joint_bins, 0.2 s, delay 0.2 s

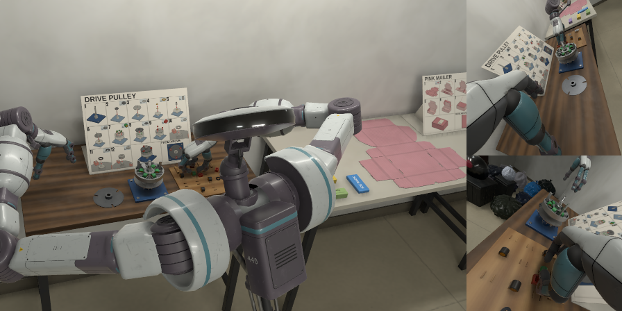R joints 119 69 -111 107 112 -40 -47, 648 -287 26, 2 2 -100, 34 94 2, 9, tips 24 38 133, 26 79 135, 9 54 93. L joints 87 43 -43 88 90 -84 -42, 783 217 153, 0 0 -100, -23 97 0, 119, tips 22 14 152, 30 -129 154, 5 -130 155. Torso joints 422. Camera -622 759 1326, 58 -57 -59, -62 -77 13

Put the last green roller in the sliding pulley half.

128 128 128 128 128 128 128 18 128 128 128 128 128 128 128 128 128 128 128 128 128 128 128 128 254 128 128 128 128 128 128 128 128 128 128
